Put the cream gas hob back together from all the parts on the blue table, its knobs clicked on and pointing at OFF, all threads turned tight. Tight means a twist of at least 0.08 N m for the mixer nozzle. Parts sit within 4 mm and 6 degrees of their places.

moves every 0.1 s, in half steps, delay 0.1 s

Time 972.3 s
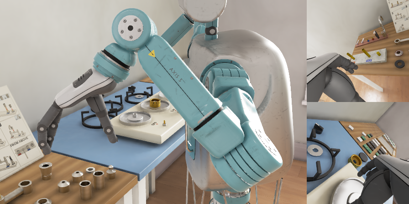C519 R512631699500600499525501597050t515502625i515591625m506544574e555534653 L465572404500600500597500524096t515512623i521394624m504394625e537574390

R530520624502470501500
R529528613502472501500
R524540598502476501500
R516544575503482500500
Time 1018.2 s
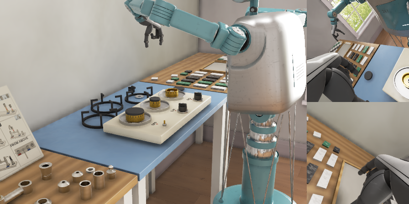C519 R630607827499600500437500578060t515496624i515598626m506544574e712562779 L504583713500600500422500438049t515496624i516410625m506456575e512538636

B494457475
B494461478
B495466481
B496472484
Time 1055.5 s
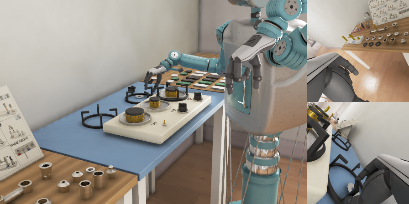C519 R493645723467592478425460448022t515520624i515570626m507544574e594619734 L557572483501600500588500548048t515497624i515410626m506457574e646515518

Rt501516497i502486496m500500497
Ri502485496m500500497
Rm500500497
Rm500500497
R500496500m500500497
R500492500
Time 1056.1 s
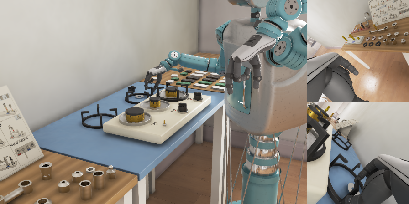C519 R493645723467592478424460448020t515521624i516569625m507544568e594619734 L557572484501600500588500548048t515497624i515410626m506457574e646515518

R500482497m500500497
R498466496499498502500
R497446492499494502500i501486496m500500497
R495426485499488502500
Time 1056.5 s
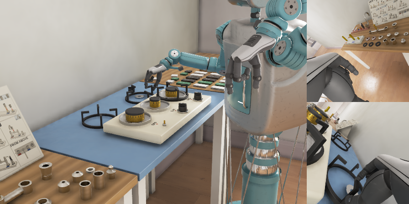C519 R493641723467592477425460447021t515521624i516569625m507544565e594617736 L557572484501600500588500548048t515497624i515410626m506457574e646515518

R492412472497478503500
R487406454497464503500t502515497m500501499
R482410439497454503500
R483422435499450502500
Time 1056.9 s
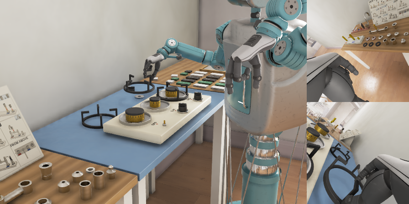C519 R492626717471592472434460437021t515521624i515569625m507544563e587612741 L557572484500600500588500548048t515497624i515410626m506457574e646515518

R485438429497448503500
R491462416496444502500
R498484405496438502500
R505496400496438502500
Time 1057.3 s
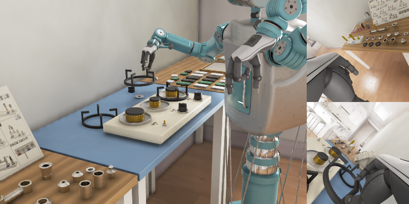C519 R489613698485591462467459415021t516521624i515569625m507545563e565599745 L557572484501600500587500548048t515497624i515410626m506457574e646515518

R509500402496440502500
R515512410496446502500
R516526418496454502500
R515544428497462500500
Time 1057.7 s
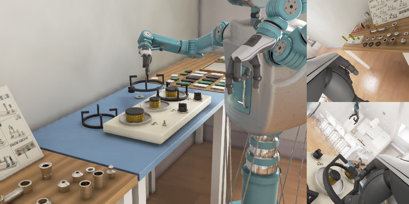C519 R491614681500591458501458409021t516521624i515569625m507545563e553598741 L557572483501600500587500548048t515497624i515410626m506457574e646515518

R513554442497468500500
R511548457497476500500
R508532470497484500500
R503514484
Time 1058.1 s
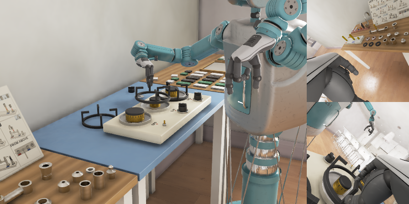C519 R495625667511590459524457413021t516521624i515569625m507545563e545606730 L557572483501600500588500548048t515497624i515410626m506457574e646515518

R502504494
R500498500498500499500
hold
hold
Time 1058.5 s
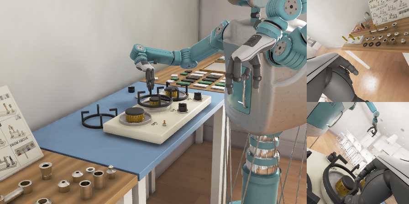C519 R495627666512590459526457413021t516521624i515569625m507545563e544607730 L557572484501600500588500548048t515497624i515410626m506457574e646515518

R502504501497496497500
R503510500497494495500
R500516500497496495500
R500518500
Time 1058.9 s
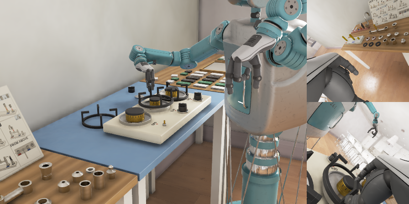C519 R496628666514590459527456414021t516521624i515569625m507545563e544607729 L557572484501600500588500548048t515497624i515410626m506457574e646515518

R500516500
R500512500
R500510500
R500510500
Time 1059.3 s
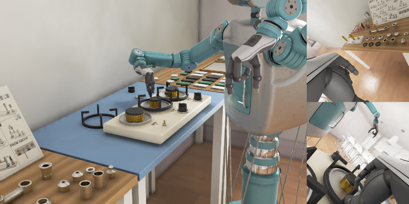C519 R495632666515590459527456414021t516521624i515569625m507545563e544609727 L557572484501600500588500548048t515497624i515410626m506457574e646515518

hold
hold
hold
R502500501500500500500t500512498i501489498
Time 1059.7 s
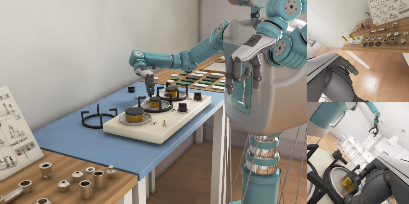C519 R495633666515590459527456414021t516521624i515569625m507545563e544609727 L557572484501600500588500548048t515497624i515410626m506457574e646515518

Rt500504499i500496499
R500498500t500499500i500501500
Rt500498500
Rt500498500i500501500
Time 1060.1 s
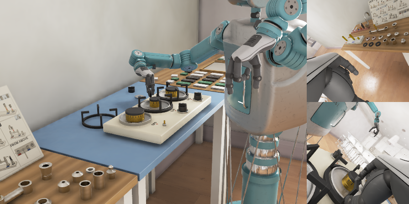C519 R496633666515590459527456414023t515520624i515571625m507545563e544609727 L557572483501600500588500548048t515497624i515410626m506457574e646515518

Rt500498500i500502500
Rt500496500i500506500m500500502
Ri500506500m500499506
Rt500499500m500498507
Rm500499507
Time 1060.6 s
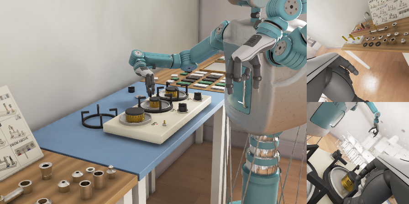C519 R495633666515590459527456414030t515515624i515577626m507544567e544609727 L557572483501600500588500548048t515497624i515410626m506457574e646515518

Rm500500506
hold
R500498500
R500496500
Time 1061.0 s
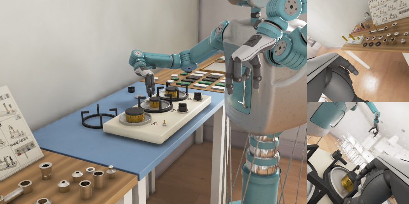C519 R495633666515590459527456414030t515516624i515578626m507543573e544609727 L557572483501600500588500548048t515497624i515410626m506457574e646515518

R500490500
R500482500
R499472502
R499466507502504501500
